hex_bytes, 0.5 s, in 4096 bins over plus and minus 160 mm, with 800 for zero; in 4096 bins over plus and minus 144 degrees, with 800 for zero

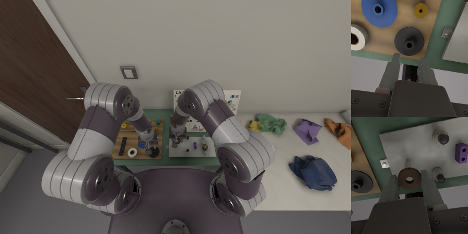R 12 733 340, -1 100 0, 100 1 -1, 39. L -140 725 302, 0 100 0, 100 0 0, 32. Base. Head 0 55. Camera 1689, 0 82 57, 100 0 0

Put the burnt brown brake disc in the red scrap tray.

819BCB7A9800800800FFE800800800800800800A84800800800800800
